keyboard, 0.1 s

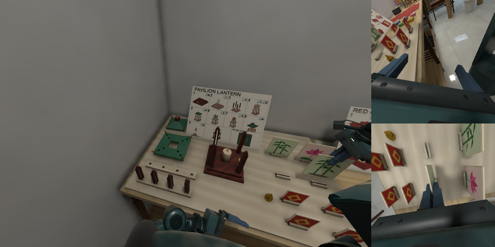R 546 422 313, -20 98 6, 28 0 96, 3. L 153 532 93, 90 39 -21, -41 55 -73, 110. Base. Camera 590, 0 62 79, 100 0 0

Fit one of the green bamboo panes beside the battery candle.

R> a17 r11 w9 x3
